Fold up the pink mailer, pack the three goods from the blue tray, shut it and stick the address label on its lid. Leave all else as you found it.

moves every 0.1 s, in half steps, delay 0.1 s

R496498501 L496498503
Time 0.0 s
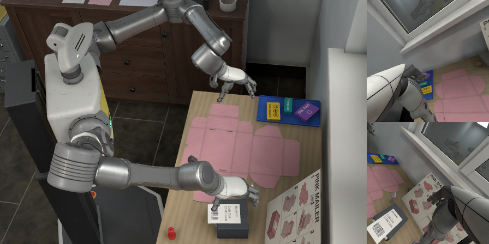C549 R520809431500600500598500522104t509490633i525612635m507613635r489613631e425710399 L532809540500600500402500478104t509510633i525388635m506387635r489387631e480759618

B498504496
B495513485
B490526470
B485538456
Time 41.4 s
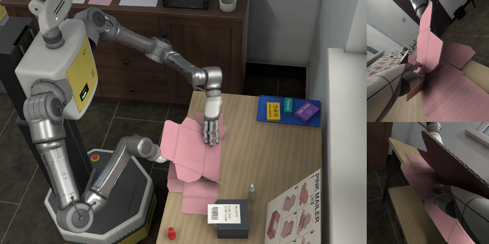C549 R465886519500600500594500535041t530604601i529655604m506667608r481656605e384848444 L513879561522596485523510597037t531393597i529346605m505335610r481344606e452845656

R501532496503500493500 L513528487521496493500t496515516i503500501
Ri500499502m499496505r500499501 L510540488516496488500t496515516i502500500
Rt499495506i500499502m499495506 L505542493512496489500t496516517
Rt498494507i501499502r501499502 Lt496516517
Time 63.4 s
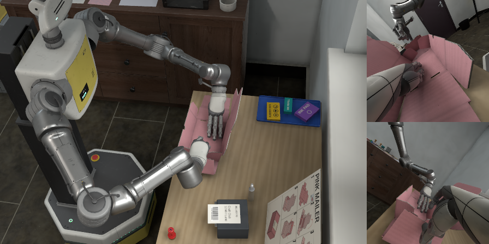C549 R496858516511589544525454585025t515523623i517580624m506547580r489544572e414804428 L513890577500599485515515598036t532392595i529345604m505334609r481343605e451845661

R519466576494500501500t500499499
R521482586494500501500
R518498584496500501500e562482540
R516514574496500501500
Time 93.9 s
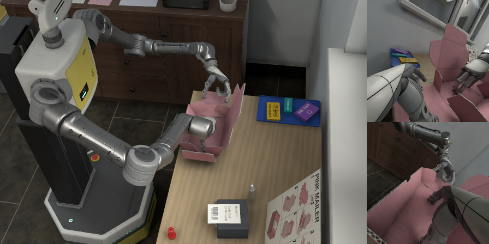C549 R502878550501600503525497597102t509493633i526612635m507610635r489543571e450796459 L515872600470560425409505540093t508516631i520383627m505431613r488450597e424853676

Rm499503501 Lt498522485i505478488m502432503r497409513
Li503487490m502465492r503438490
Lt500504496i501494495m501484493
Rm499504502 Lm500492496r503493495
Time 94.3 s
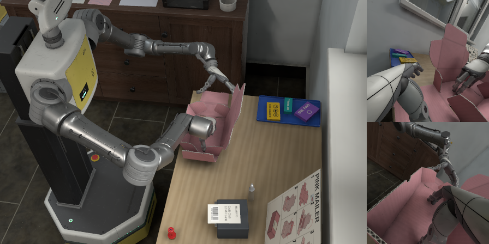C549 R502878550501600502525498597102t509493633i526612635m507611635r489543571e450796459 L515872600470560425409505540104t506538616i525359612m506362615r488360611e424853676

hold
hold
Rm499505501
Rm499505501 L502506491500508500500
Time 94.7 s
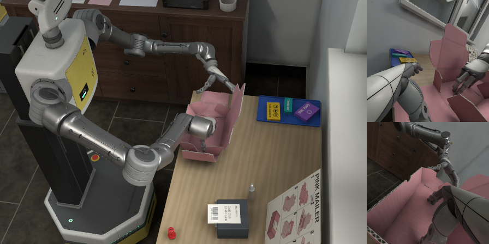C549 R502878550501600502525497597102t509493633i526612635m507611636r489543571e450796459 L515872600470560425409505540104t506539615i525358612m506358612r489357609e424853676

L504520471500522500500
Rm499505501 L504524452500526500500
Rm499506501 L498518445500516500500
L492508446
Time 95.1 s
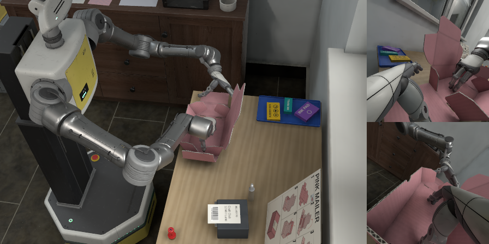C549 R502878550501600502525498597102t509493633i526612635m507611635r489543571e450795459 L515876592460559430415506553104t506539615i525358612m506358612r489357608e431853671

L487502452
L481500459500494500500
Rm498507501 L474502473500486500500
L470502486500480500500
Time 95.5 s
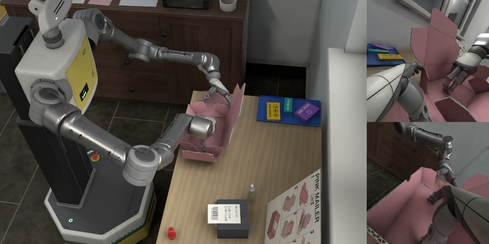C549 R502878550501600502525498597102t509493633i526612635m507612635r489543571e450796459 L512877584462560429414505551104t506539615i525358612m506358612r489357608e430855668

L469500488500476500500e439532491
L472500486500472502500
Rm498508501 L477500480500468502500
L486496481501470504500
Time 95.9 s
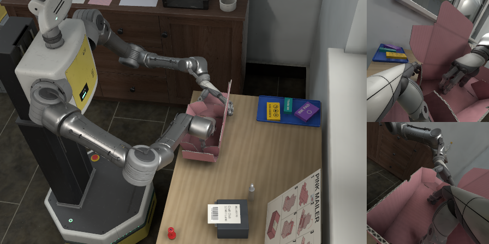C549 R502878550501600502525498597102t509494633i526612635m507612635r489543571e450796459 L506876581478560423405504531104t506539615i525357611m506358612r489357608e415863665

L493492485500480508500
L497488488501486512500
Rm499508500 L498488490503488514500
L497486488503488516500
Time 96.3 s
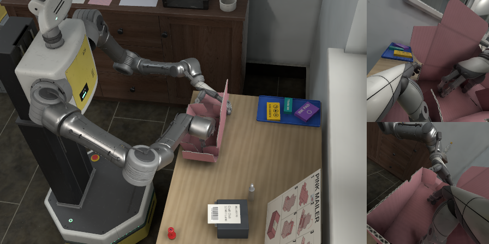C549 R502878550501600503525497597102t509493633i526612635m507611636r489543571e450796458 L505875580483559421402498519104t506539614i525358612m506358612r489357608e411866660

Rm498510500 L499484484503488516500
L499484484503486516500
L500484482503486516500
R494516499m497500501 L500486484503486514500
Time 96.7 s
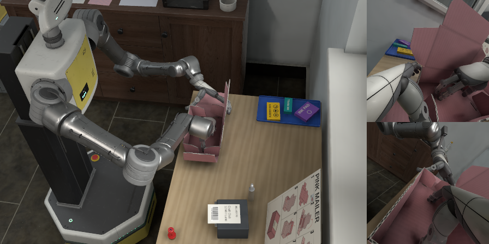C549 R502879550501600502524498597104t509490632i526612635m507622634r489543571e450796459 L505872578483558421402488512104t506540614i525358612m506358612r489357608e412867657

R497492503m497496502
R499462504m498494502
R500428502m500494501
R497404495t500497500m502495500
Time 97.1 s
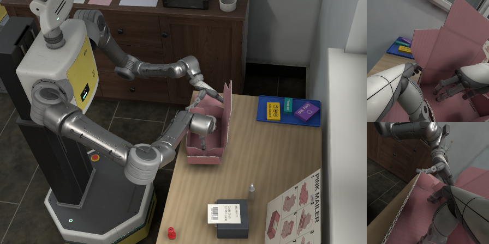C549 R502872550499600500525500597104t509494633i526612635m505616636r489543571e451791458 L506871576484558421402484509104t506539614i525358612m506358612r489357608e412868654

R496396491e498428482
R495396485500500500500
R494400475504500501500t500499500
R490424453508500500500
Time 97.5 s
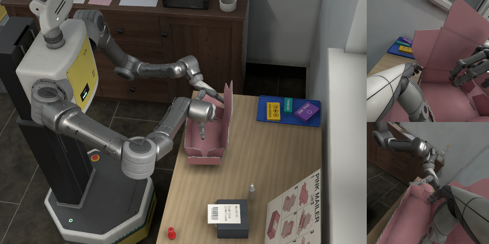C549 R501851547499600501525500597104t509490633i526612635m507613636r489543571e449777453 L505871576484559421402484508104t506539614i525358612m506358612r489357608e412868654

R483460422516500497500
R476490399521500495500e421514413
R474504391523500495500e414526417
R474508391523500495500e412530425
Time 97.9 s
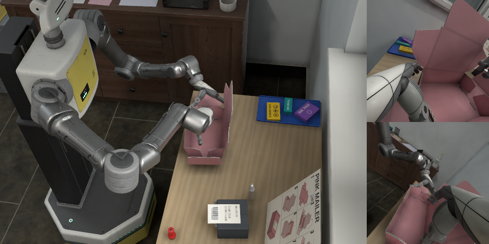C549 R498846529503599514525486596104t509490633i526612635m507613636r489543571e434777437 L505871576484559421402484508104t506539614i525358612m506358612r489357608e412868654

R472510393523500495500
R474510393521502495500
R475512395521500495500
R475520395520500496500
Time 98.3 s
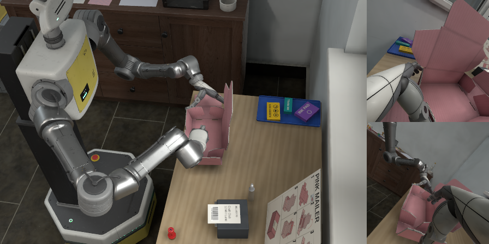C549 R493847508507595530524470592104t509490633i526612635m507613636r489543571e415785424 L505871576484559421402484508104t506539614i525358612m506358612r489357608e412868654

R476530399518500498500e435544475
R480546410514500499500e456540487
R485566432510500498500
R489566457
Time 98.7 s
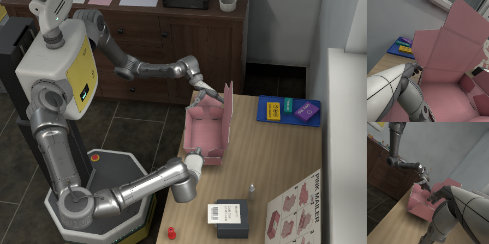C549 R489856490510591540524459588104t509490633i526612635m507613636r489543571e403794420 L505871576484559421402484508104t506539614i525358612m506358612r489357608e412868654

R492540481
R497510497500500500500
L498498502
hold
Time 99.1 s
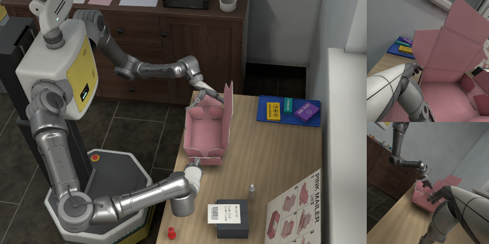C549 R488861487510591541524458588104t509490633i526612635m507613636r489543571e402798420 L505871576484559421402484508104t506539615i525358612m506358612r489357608e412868654

hold
hold
R501498504 L497498503
hold
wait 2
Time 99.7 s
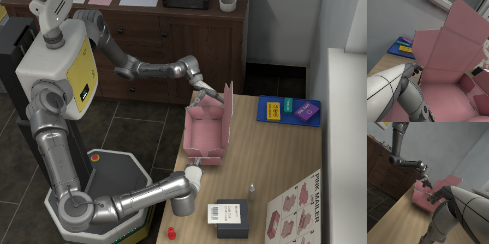C549 R488861487509591541524458588104t509490633i526612635m507613636r489543571e403798421 L505871576484559421402484508104t506539615i525358612m506358612r489357608e412868654

hold
R523464495496490501500
R548430494492480502500
R556412512486478503500e578460528
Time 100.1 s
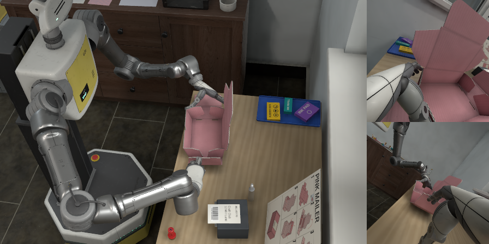C549 R493855486506592539518460590104t509490633i526612635m507613636r489543571e408796422 L505871576484559421402484508104t506539615i525358612m506358612r489357608e412868655

R545420539482482504500e574452529
R528434570476490503500e561446526
R512450594474496502500e555452527
R505468605476500501500e556458531
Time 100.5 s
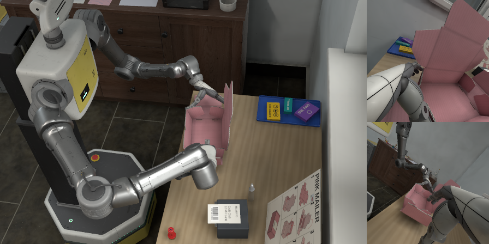C549 R500842498501597525511475596104t509490633i526612635m507613636r489543571e421785428 L505871576484559421402484508104t506539615i525358612m506358612r489357608e412867654

R506482609480500502500e560470538
R506494609484500501500e561480544
R506498611486500501500e565484553
R504504610486500501500e566490559
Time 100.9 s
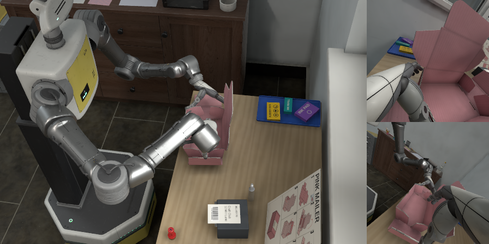C549 R501840520499599512511489599104t509490633i526612635m507613636r489543571e434779437 L505871577484559421402484508104t506539615i525358612m506358612r489357608e412868654

R506504609485500499500e568488567
R505514605485500499500e564490570
R505524597488500501500e559500571
R502556567492500500500e541524555
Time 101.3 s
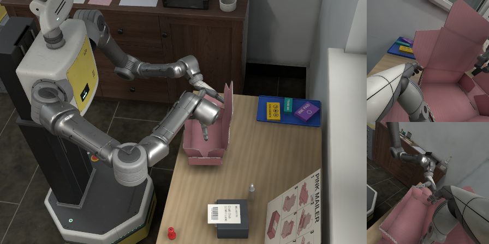C549 R503843541498600501511499599104t509490633i526612635m507613636r489543571e447777451 L505871577484559421402484508104t506539615i525358612m506358612r489357608e412868654

R499584533e522546534 L498500502500502500500
R495602507 L500504510499510494500
R496606499 L500508520497518488500
R496606499 L502512526497522484500
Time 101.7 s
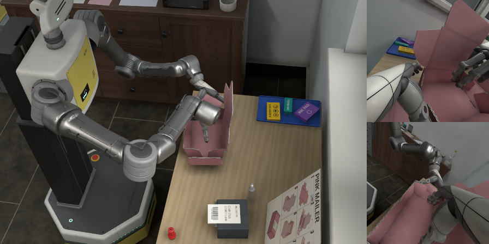C549 R503862546498600500511501599104t509490633i526612635m507613636r489543571e450788456 L505872579481559421402488515104t506539615i525358612m506358612r489357608e413867659

R496600499 L501516524496522480500
R495570497e499542515 L501518512495518479500
R495538495 L498520502495512479500
R497518497 L497512497497506484500
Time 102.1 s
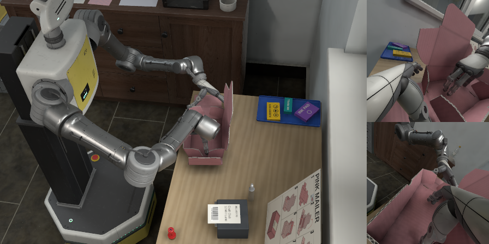C549 R503878545498600500511500599104t509490633i526612635m507613636r489543571e449797458 L506876582479559422404503528104t506539615i525358612m506358612r489357608e412864665

R497518495
R497524495
R497528495m500499501 L500500498
Rm500498501 L497502488
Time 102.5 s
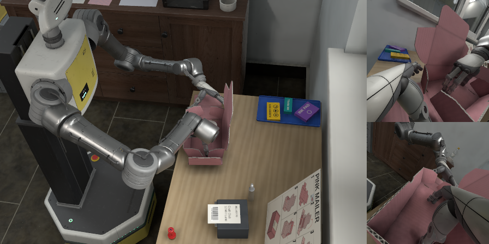C549 R503879545500600502511498599104t509490633i526612635m507614634r489543571e448799458 L505877582481560422404506529104t506539615i525358612m506358612r489357608e412864665

R497526495 L493502479500498498500
Rm500498502 L487502478499494496500
L480502484500490498500
R495526495m499497503 L480502484500482500500
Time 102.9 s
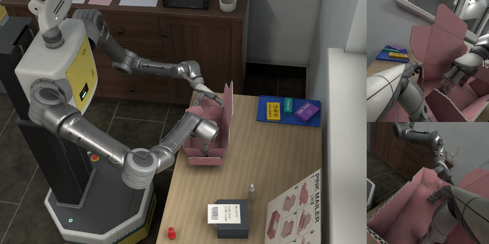C549 R503879545500600502511498599104t509489633i526612635m507614633r489543571e448799458 L503877578485559421403508525104t506539615i525357611m506358612r489357608e408866661

L486500481500476500500
Ri499501500m499497504 L489500478500472498500
Rt500502501 L493498477500472500500
Rm499497504 L496492482499478506500
